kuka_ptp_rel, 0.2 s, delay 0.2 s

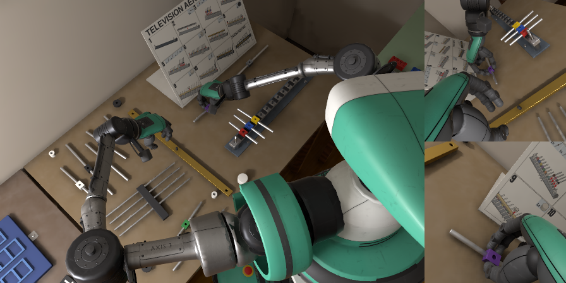R joints 98 -8 -131 62 72 -28 65, 569 143 815, 2 2 -100, 87 50 3, 16, tips 15 32 123, 23 63 124, 6 63 124, -10 40 65, -21 39 59. L joints 108 89 -115 104 124 -52 -63, 432 342 921, 4 -6 -100, -46 88 -7, 27, tips 15 -26 125, 24 -68 126, 6 -68 125, -10 -40 66, -21 -39 59. Torso joints 269. Base. Camera -100 360 1835, 46 -16 -87, -33 -95 0

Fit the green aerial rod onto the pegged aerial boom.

R: PTP_REL {A1 1.39, A2 5.42, A3 5.52, A4 5.17, A5 1.19, A6 -1.48, A7 -8.78}
R: GRIP(0.0)
R: SET_ring({ring_x 0.0, ring_y -0.1, ring_z -1.3})
R: SET_little({little_x 0.1, little_y 0.0, little_z -1.3})
L: PTP_REL {A1 -0.79, A2 0.16, A3 -0.81, A4 1.19, A5 -0.76, A6 -8.04, A7 -11.28}
L: GRIP(27.3)
